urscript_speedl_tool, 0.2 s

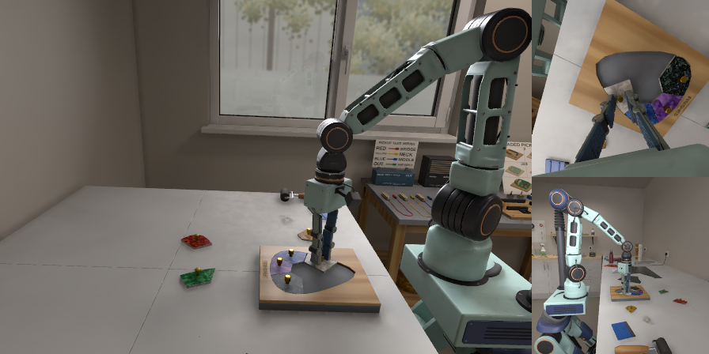R 149 404 680, 0 100 -1, -74 0 -67, 24. Base. Camera 450, 1 31 95, 100 -4 0

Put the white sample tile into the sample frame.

speedl(in_tool([0.004, -0.002, -0.012, 0.00, 0.00, 0.00]), a=5)
rq_move(199)
set_base([0.000, 0.000, 0.00])
